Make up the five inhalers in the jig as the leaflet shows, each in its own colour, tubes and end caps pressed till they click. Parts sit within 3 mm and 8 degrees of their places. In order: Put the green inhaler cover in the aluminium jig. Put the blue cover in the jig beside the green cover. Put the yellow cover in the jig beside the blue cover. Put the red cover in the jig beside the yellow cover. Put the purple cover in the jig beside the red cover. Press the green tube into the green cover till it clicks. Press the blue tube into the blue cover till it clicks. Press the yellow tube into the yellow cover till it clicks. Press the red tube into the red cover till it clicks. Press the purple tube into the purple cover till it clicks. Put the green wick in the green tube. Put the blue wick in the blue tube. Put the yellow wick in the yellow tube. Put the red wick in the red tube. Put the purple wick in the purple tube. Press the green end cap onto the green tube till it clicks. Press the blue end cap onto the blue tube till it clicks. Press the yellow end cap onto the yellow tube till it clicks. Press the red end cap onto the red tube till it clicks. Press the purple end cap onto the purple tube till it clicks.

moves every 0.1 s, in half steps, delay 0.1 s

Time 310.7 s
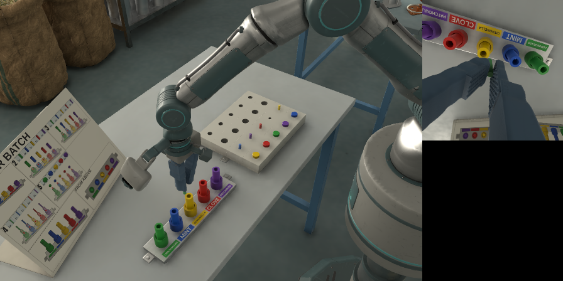C543 R474698413499600499440499420006e553576422

R444502417497500503500
R453504428
R466506449
R478510468
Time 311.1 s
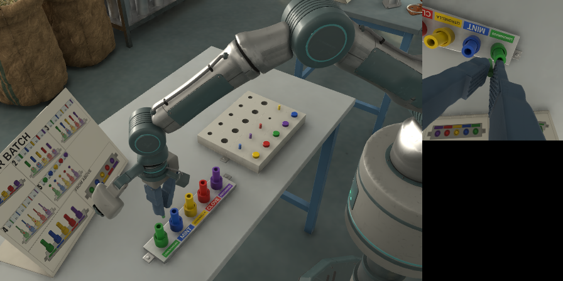C543 R462700395499600498440498420006e545588412

R491506486
hold
hold
hold
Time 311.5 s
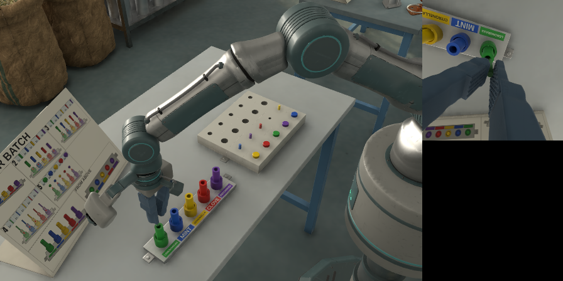C543 R460701393498600498440497420006e544590411

hold
hold
R504498504
hold
R504496504
